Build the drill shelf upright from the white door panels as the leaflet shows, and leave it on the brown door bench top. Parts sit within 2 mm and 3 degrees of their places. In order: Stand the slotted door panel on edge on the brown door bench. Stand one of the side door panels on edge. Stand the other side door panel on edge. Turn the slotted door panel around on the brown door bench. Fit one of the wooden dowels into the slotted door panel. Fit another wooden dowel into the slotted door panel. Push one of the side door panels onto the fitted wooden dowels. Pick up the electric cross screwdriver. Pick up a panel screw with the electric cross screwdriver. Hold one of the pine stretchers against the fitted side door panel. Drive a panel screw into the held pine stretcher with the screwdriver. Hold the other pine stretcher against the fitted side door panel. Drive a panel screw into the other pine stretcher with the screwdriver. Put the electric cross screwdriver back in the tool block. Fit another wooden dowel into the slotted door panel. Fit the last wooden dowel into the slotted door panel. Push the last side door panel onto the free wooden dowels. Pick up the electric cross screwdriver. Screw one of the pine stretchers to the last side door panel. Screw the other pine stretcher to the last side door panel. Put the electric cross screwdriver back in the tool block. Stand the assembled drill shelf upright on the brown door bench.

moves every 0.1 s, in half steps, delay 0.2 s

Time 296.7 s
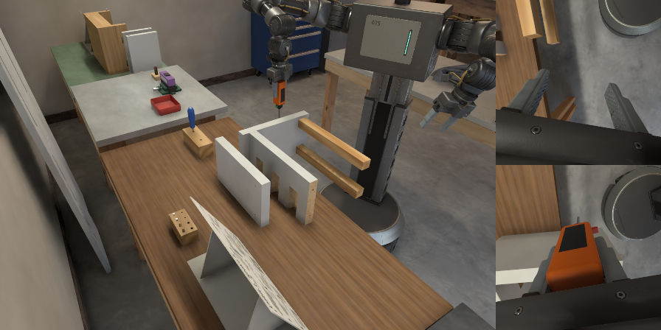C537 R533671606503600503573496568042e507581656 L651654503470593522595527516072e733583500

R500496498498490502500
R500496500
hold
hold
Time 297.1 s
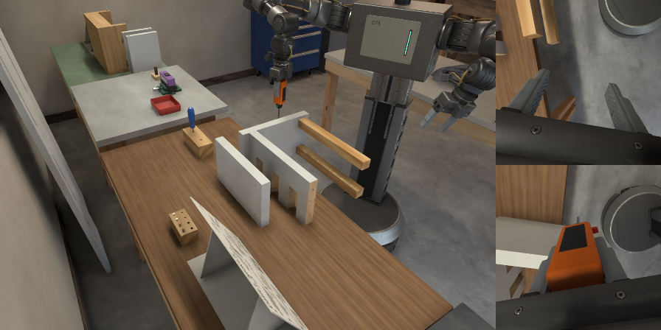C537 R533669605499600501559500580042e508579654 L651654503470593522595527516072e733583500

hold
B503500498
B511500494
B521500487
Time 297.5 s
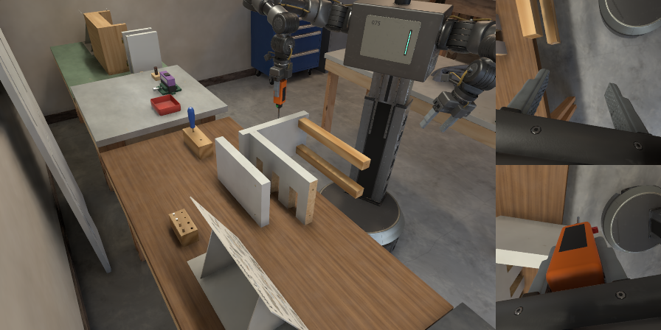C537 R533669605499600501559500580042e508579655 L651654503470593522595527516072e733583500

B531499481
B540499476
L491502498 B547499474
R498500500 B554499470
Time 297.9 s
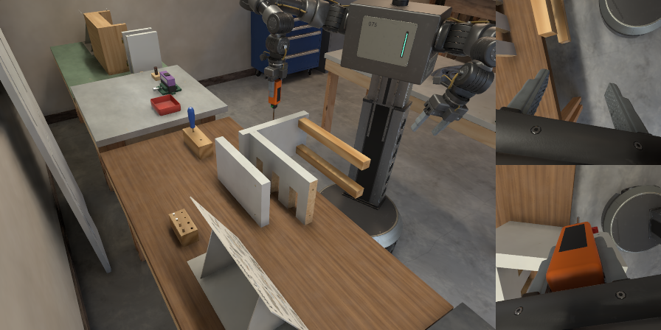C537 R525669603499600501563500578042e503579654 L639653495470593523595528511072e722583491

L500500500 B560498465
B563498462
L496502499 B566497461
B568497461
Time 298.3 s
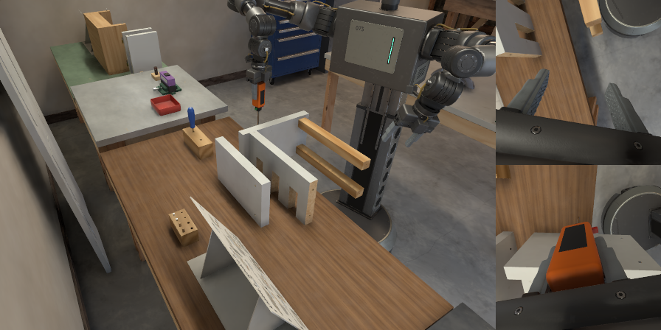C537 R507669597499600501570500571042e490580650 L609654479473593526596528502072e693583467

B568497462
B565498464
B562498465
B556498467
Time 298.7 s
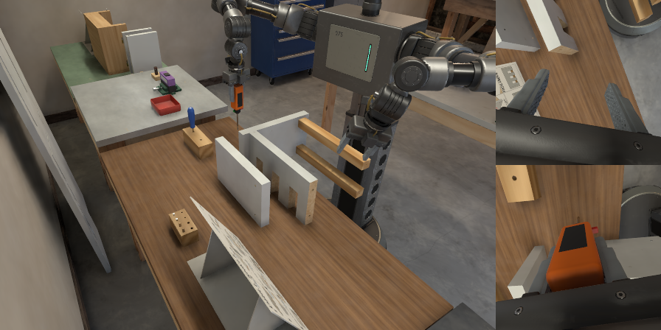C537 R483669593499600501578500562042e474580648 L570654464477593529596527490072e654583442

B549498471
B542499476
B534499482
B524499486
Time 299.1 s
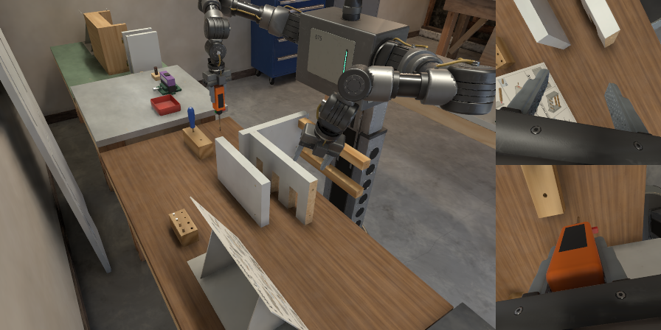C537 R467669592500600502584500555042e461580648 L542654455480593531595527482072e618583424

R504496499 L508498500 B514499492
R506494501
hold
hold
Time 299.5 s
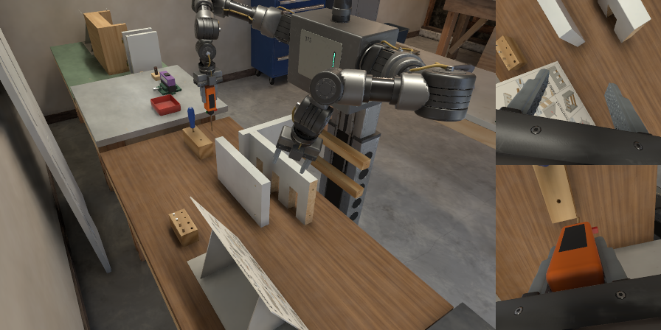C537 R457670591500600501586499551042e454580648 L526654452481593532594527478072e601583418

hold
hold
hold
hold
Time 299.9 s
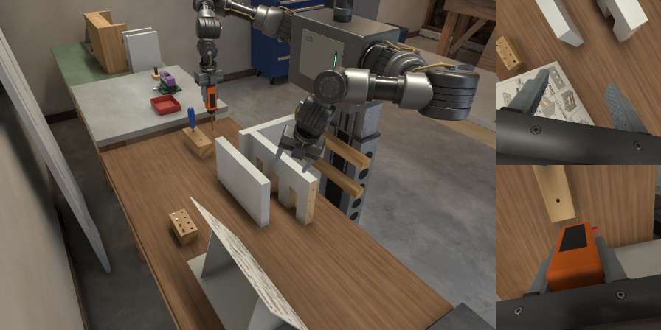C537 R458669591499600501586500551042e454579647 L528654452481593532594527478072e602583418

hold
hold
hold
hold
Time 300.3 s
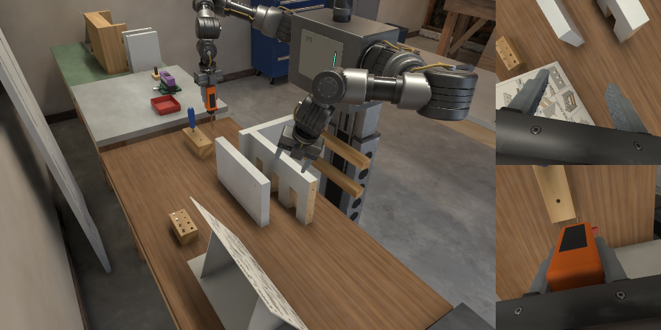C537 R458669592499600501586500551042e454580647 L527654452481593532594527478072e602583418

R492498514e507492513 B500500500
R486496525e511488524
R490496522500502500500e510488519
Re505492505
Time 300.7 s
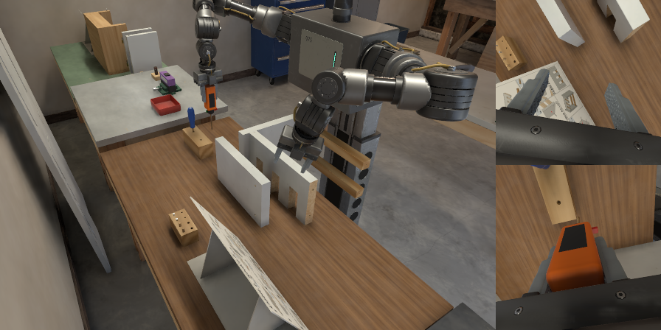C537 R457669593499600502586500551042e454579648 L527654452481593532594527478072e602583418

hold
hold
hold
hold
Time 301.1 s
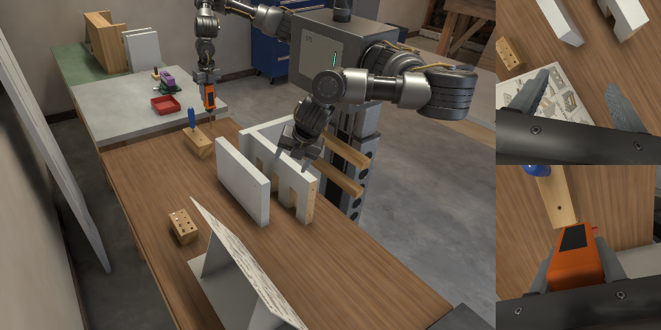C537 R456669595499600502586500550042e456578651 L527654452481593532594527478072e602583418

R492502501
R482508499
R467514498
R457520498498498500500
